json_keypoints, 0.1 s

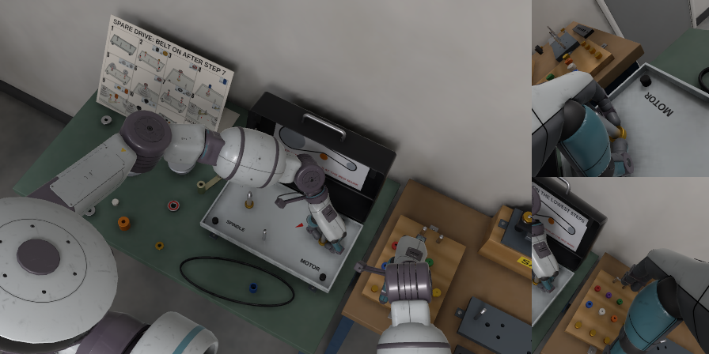R 521 -474 1114, -1 0 -100, 100 0 -1, 119, tips 21 -14 152, 30 130 154, 6 130 155. L 632 -268 834, -1 0 -100, 26 97 0, 10, tips 25 -37 133, 26 -78 135, 8 -56 77. Base. Camera -144 -411 2537, 45 20 -87, 48 -88 5
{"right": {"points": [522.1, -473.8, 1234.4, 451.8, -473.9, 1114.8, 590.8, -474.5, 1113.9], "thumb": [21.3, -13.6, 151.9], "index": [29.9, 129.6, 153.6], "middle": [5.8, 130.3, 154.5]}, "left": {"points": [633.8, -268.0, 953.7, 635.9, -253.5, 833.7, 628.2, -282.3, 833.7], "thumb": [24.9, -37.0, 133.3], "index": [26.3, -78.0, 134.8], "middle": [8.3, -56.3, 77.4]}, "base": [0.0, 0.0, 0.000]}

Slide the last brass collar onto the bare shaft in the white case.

{"right": {"points": [521.0, -473.2, 1235.7, 450.9, -473.4, 1116.1, 589.9, -473.9, 1115.4], "thumb": [21.2, -13.5, 151.9]}, "left": {"points": [629.3, -266.7, 952.1, 633.4, -251.9, 832.1, 625.3, -281.8, 832.1], "thumb": [24.8, -36.1, 133.2], "index": [26.4, -78.0, 133.8], "middle": [8.5, -57.2, 77.8]}, "base": [-0.2, -0.1, 0.000]}
